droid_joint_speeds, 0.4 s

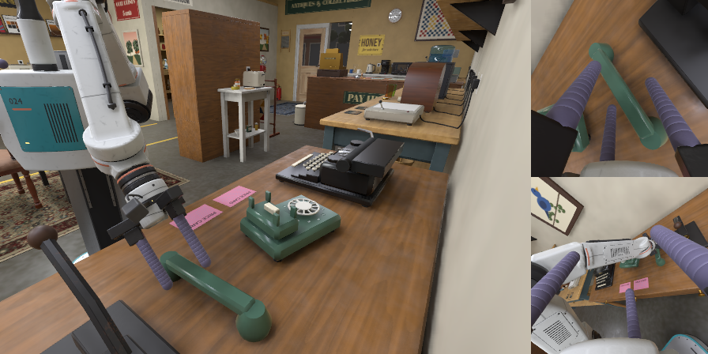R joints 142 44 77 128 76 18 50, 454 118 448, 40 90 -20, 91 -41 -1, 116. L joints 145 -3 -16 110 99 14 78, 662 455 82, 45 47 -76, 36 -87 -33, 76. Torso joints 593. Camera 1025 516 405, -90 16 -41, 17 99 1

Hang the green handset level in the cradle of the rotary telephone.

[0.00, 0.00, 0.00, 0.00, 0.01, 0.00, 0.00, 0.00, -0.24, -0.18, -0.27, -0.05, -0.13, -0.38, 0.48, 0.34, -0.001]
